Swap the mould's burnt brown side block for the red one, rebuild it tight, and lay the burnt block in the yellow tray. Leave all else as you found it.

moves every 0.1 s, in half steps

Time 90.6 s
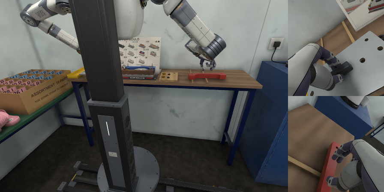C527 R614591519515599507597486482040t515519624i524574625m506574625r490540566l478539560e582538437 L398592550500600507488507401010t516467624i523441626m508442625r490457556l478458551e336492500

hold
R503496499500508500500 L500498500501508498500
R503492499500518500500 L498502499501514496500
R500490500502528501500 L496508499501518496500
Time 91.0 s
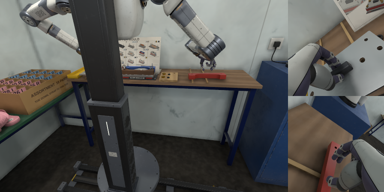C527 R615590519516599506596486477040t515519624i524574625m506574625r490540566l478539560e582539439 L398593551501600508483508402010t516467624i523441626m508442625r490457556l478458551e336491499

R498492499502534501500 L499512497502518494500
R502494501502538501500 L499516497501512496500
R502498501499538502500e483512547 L501518498
R502504501499538502500 L503518499
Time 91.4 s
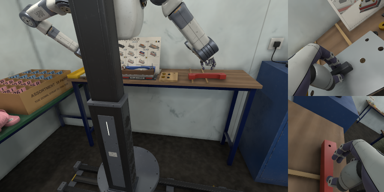C527 R615589519516599503588487454040t515519624i524574625m506574625r490540566l478539560e578542446 L397597550504600508475509404010t516467624i523441626m508442625r490457556l478458551e336493499

R500508500500536500500 L503514499
R501510498500530500500 L500506500
R501508498500520500500
R501504498500512500500
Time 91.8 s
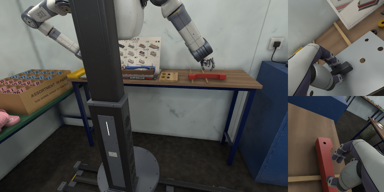C527 R615590519516599499576487437040t515519624i524574625m506574625r490540566l478539560e574544453 L398600551504600509475509404010t516467624i523441626m508442625r490457556l478458551e337494500

R500502500 L499500497500500500500
hold
Lt501469486i498516493m498512494
hold
hold
